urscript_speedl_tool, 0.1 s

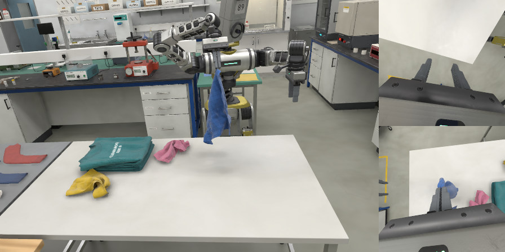R 101 281 1199, 4 85 -53, -100 0 -7, 2. L 417 429 1136, 0 100 0, 3 0 100, 50. Base. Camera 1571, -4 42 91, 100 8 0

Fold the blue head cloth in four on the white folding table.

speedl(in_tool([0.000, 0.000, 0.000, 0.00, 0.00, 0.00]), a=5) # right
rq_move(248) # right
speedl(in_tool([0.000, 0.000, 0.000, 0.00, 0.00, 0.00]), a=5) # left
rq_move(140) # left
set_base([0.000, 0.000, -0.35])
